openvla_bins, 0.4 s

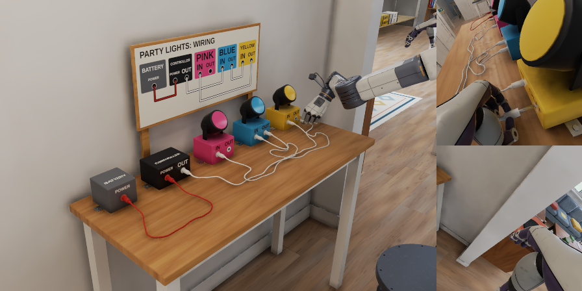R 933 -457 1941, -1 90 43, -75 -29 60, 96, tips 15 -12 123, 21 106 124, 4 106 125, -13 107 122, -28 104 102. L 377 -94 1831, -24 75 61, 63 -36 69, 2, tips 17 -34 106, 18 -57 108, 7 -45 63, -10 -43 56, -22 -42 51. Base. Camera 1519, 1 -90 -43

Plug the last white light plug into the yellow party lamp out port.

128 128 128 128 128 128 255 128 128 128 128 128 128 128 128 128 128 128 128 128 128 128 131 129 126 128 128 128 0 128 133 130 127 124 131 128 128 128 128 128 128 128 128 128 128 128 128
